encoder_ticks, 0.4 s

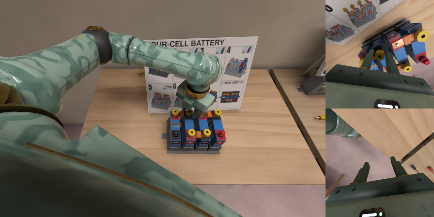R joints 62 68 -64 116 -139 110 103, 402 -342 187, 1 0 -100, 100 -7 1, 60. L joints 74 29 -87 110 105 -109 105, 396 89 145, 0 0 -100, -18 -98 0, 34. Torso joints 385. Base. Camera 109 35 607, 45 27 -85, 52 -86 0
2748,2826,1322,3364,469,3297,3224,60,2891,2380,1061,3300,3246,809,3239,34,385,0,0,2048

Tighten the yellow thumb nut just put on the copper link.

2750,2826,1322,3365,469,3298,3224,60,2909,2382,1042,3299,3251,830,3452,0,385,0,0,2048
